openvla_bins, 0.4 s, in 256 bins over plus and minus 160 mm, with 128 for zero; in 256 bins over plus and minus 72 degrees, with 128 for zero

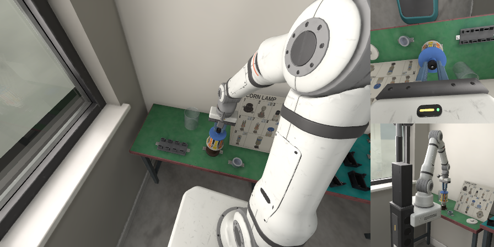R 158 27 715, 0 60 80, -96 -21 16, 22. Base. Camera 1547, 0 -60 -80

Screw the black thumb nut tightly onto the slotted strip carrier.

128 128 128 128 179 196 1 128 128 128
